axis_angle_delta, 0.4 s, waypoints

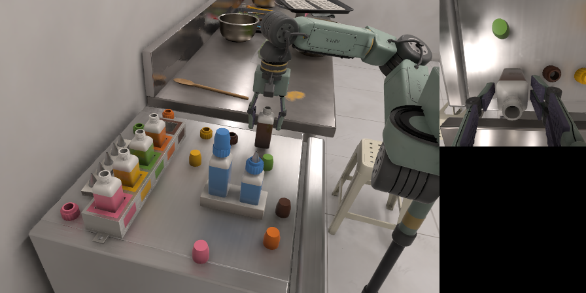R 528 -194 76, 0 0 -100, 100 4 0, 60. Base. Camera 466 581 538, 19 -79 -58, -96 -26 5

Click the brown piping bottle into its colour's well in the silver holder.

position: 0.0 0.0 0.0; gripper: 3.3
base: 0.0 0.0 0.0
